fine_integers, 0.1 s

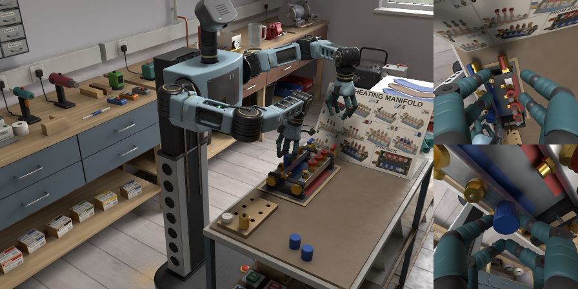R 340 68 104, -15 -18 -97, 71 -71 2, 25, tips 18 -20 130, 19 21 130, -19 4 125, -19 -5 125. L 462 280 231, 0 0 -100, 97 -26 0, 37, tips 19 27 131, 19 -27 131, -19 -26 131, -19 27 131. Base. Camera 996 -1211 889, -54 71 -46, 80 60 -2
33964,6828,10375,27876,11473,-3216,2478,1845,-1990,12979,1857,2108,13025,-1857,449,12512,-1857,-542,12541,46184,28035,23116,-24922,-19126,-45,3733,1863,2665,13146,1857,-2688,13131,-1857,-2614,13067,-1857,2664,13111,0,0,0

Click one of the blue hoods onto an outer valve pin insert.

34064,6932,10218,27840,11474,-3308,1013,1839,812,11577,1857,-2092,10528,-1857,-1841,10916,-1857,1707,11051,46291,28126,23055,-24923,-19123,-17,3733,1863,2662,13148,1857,-2704,13131,-1857,-2641,13073,-1857,2643,13122,2,11,2
